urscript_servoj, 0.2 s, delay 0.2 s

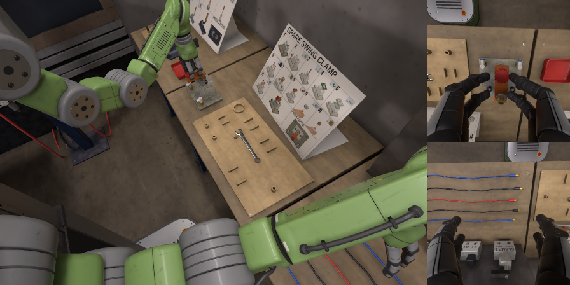R joints 14 10 70 35 115 153 11, 561 -319 270, 0 0 -100, 0 100 0, 126, tips 18 -74 147, 18 74 147, -18 74 147, -18 -74 147. L joints 32 19 27 63 126 139 4, 508 464 148, 0 0 -100, 0 100 0, 32, tips 19 25 147, 18 -23 147, -18 -23 147, -18 23 147. Torso joints 810. Base. Camera 299 -316 817, 15 53 -83, 88 -46 -14
servoj([0.2504, 0.1768, 1.2186, 0.6095, 2.0133, 2.6758, 0.1925]) # right
rq_move(0) # right
set_thumb([0.018, -0.074, 0.147]) # right
set_index([0.018, 0.074, 0.147]) # right
set_middle([-0.018, 0.074, 0.147]) # right
set_ring([-0.018, -0.074, 0.147]) # right
servoj([0.5589, 0.3323, 0.4737, 1.0928, 2.2047, 2.4345, 0.0733]) # left
rq_move(191) # left
set_thumb([0.019, 0.025, 0.147]) # left
set_index([0.018, -0.023, 0.147]) # left
set_middle([-0.018, -0.023, 0.147]) # left
set_ring([-0.018, 0.023, 0.147]) # left
set_torso([0.810])
set_base([0.000, 0.000, 0.0000])

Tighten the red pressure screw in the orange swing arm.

servoj([0.5701, 0.3498, 0.4630, 1.0791, 2.2149, 2.4222, 0.0713]) # left
rq_move(193) # left
set_thumb([0.019, 0.024, 0.146]) # left
set_ring([-0.018, 0.024, 0.147]) # left
set_base([0.000, 0.000, -0.0001])
